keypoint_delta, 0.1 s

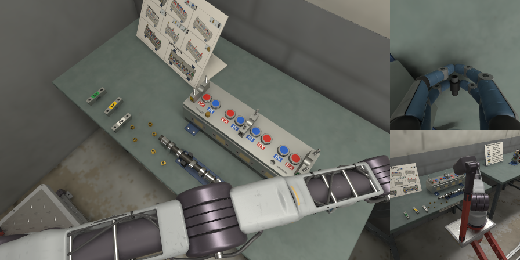R 385 727 110, 1 100 0, 41 0 -91, 0, tips 19 -7 146, 18 6 146, -18 16 147, -18 -18 147. Base. Camera 1639, -1 91 42, 100 1 0

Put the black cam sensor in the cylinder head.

R496458499502500505506500497t500502499i500497499m500495498r500505498
